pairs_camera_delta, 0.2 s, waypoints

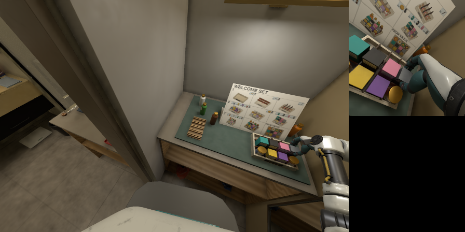R 679 189 655, 0 67 74, 37 -69 62, 37, tips 15 20 124, 24 72 125, 6 72 125, -10 43 56, -22 42 51. Base. Camera 718, 0 -66 -75

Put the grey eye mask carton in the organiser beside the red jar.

position x=+0 y=+0 z=-1 rotation rx=+0.5 ry=+0.0 rz=+0.7 grip=+3 thumb thumb_x=+0 thumb_y=-2 thumb_z=+0 index index_x=+0 index_y=+2 index_z=+0 middle middle_x=+0 middle_y=+2 middle_z=+0 ring ring_x=+0 ring_y=+0 ring_z=+0 little little_x=+0 little_y=+0 little_z=+0 | base forward=+0 left=+0 turn_left=-0.1
